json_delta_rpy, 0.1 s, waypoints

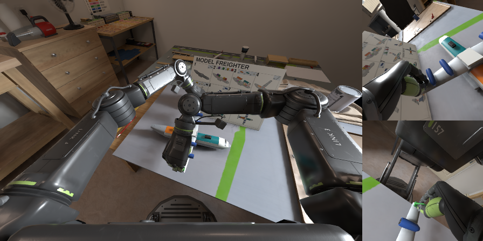R 254 1 102, -7 4 -100, -94 32 8, 0, tips 16 39 124, 16 53 125, 7 45 62, -10 43 56, -22 42 51. L 553 -83 93, 0 0 -100, 24 97 0, 0, tips 15 -42 123, 24 -51 125, 6 -50 125, -10 -42 60, -21 -41 54. Base. Head 0 49. Camera 100 -1 532, 65 0 -76, 0 -100 0

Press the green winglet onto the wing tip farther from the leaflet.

{"right": {"position": {"x": 0.8, "y": -0.1, "z": -1.5}, "rotation": {"roll": -0.6, "pitch": 0.0, "yaw": 0.0}, "grip": 0.01, "thumb": {"thumb_x": 1.5, "thumb_y": 10.3, "thumb_z": -3.3}, "index": {"index_x": 1.4, "index_y": -10.2, "index_z": -3.8}, "middle": {"middle_x": 0.0, "middle_y": 0.0, "middle_z": -0.1}, "ring": {"ring_x": -0.1, "ring_y": 0.3, "ring_z": -0.2}, "little": {"little_x": 0.8, "little_y": -1.3, "little_z": 1.3}}, "left": {"position": {"x": -0.1, "y": 0.2, "z": 0.3}, "rotation": {"roll": -0.3, "pitch": 0.1, "yaw": -0.8}, "thumb": {"thumb_x": 0.0, "thumb_y": -2.7, "thumb_z": -0.5}, "index": {"index_x": -0.8, "index_y": 1.2, "index_z": -1.0}, "middle": {"middle_x": -0.6, "middle_y": 1.2, "middle_z": -0.7}, "ring": {"ring_x": -0.2, "ring_y": 0.2, "ring_z": -0.8}, "little": {"little_x": 0.4, "little_y": -0.1, "little_z": 0.1}}, "base": {"forward": 0.0, "left": -0.4, "turn_left": 0.0}, "head": {"pan": -0.4, "tilt": 0.0}}
